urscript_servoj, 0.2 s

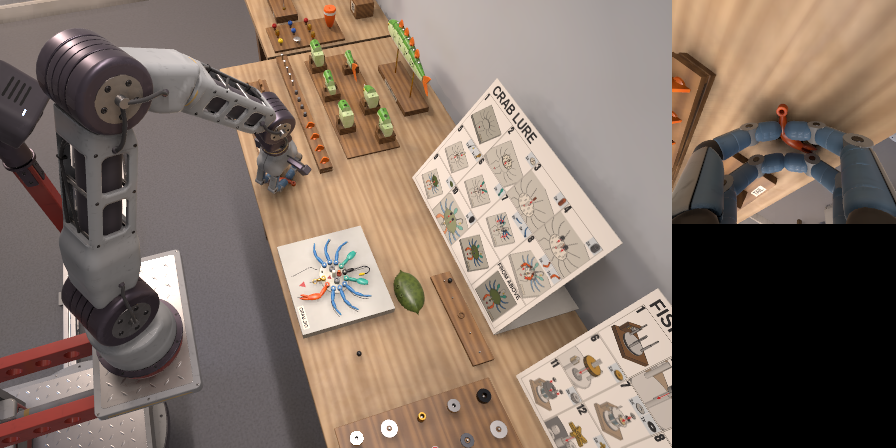R joints -32 15 124 17 33 159, 695 278 3, 5 22 -97, -77 -61 -18, 2, tips 19 -10 130, 18 9 130, -18 6 129, -18 -7 129. Torso joints 242. Camera 577 -514 929, 18 55 -82, 95 -30 1
servoj([-0.5500, 0.2544, 2.1649, 0.2997, 0.5769, 2.7737])
rq_move(251)
set_thumb([0.019, -0.010, 0.130])
set_index([0.018, 0.009, 0.130])
set_middle([-0.018, 0.006, 0.129])
set_ring([-0.018, -0.007, 0.129])
set_torso([0.242])

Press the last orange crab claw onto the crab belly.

servoj([-0.5499, 0.2441, 2.1591, 0.2930, 0.5921, 2.7817])
rq_move(255)
set_thumb([0.019, -0.007, 0.128])
set_index([0.018, 0.003, 0.128])
set_middle([-0.018, 0.002, 0.128])
set_ring([-0.018, -0.002, 0.128])
